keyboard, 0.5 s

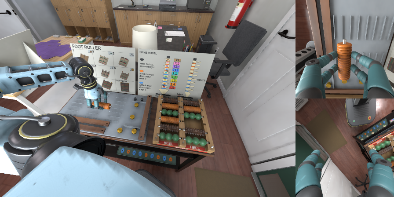R 397 286 -21, 0 100 0, -74 0 67, 112, tips 19 -66 131, 19 66 131, -19 66 131, -19 -66 131. L -256 445 350, -1 100 0, 16 0 99, 28, tips 19 21 130, 19 -23 131, -19 -23 131, -19 21 131. Base. Head 33 49. Camera 550, 0 75 66, 100 0 0

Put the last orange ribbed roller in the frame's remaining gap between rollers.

L> d121 s13 x14
